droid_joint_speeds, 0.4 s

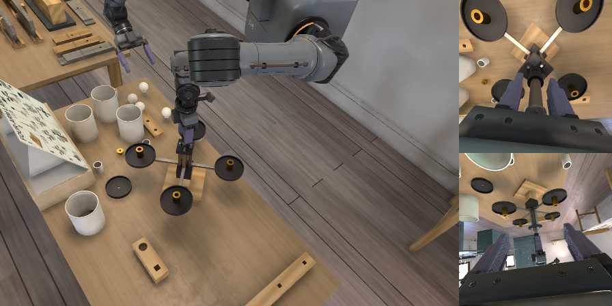R joints 78 61 -97 89 -63 45 14, 435 -253 348, -25 74 -62, -95 -31 0, 94. L joints 108 16 -129 122 -53 -2 -167, 348 95 307, 0 0 -100, -7 100 0, 43. Torso joints 561. Base. Camera 557 813 1145, -30 -56 -77, -93 34 12

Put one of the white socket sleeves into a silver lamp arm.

[0.24, -0.40, -0.47, -0.46, -0.35, -0.34, -0.82, 0.40, 0.30, 0.14, 0.26, 0.20, -0.21, 0.30, 0.58, 0.54, 0.000, 0.000, 0.000, 0.000]
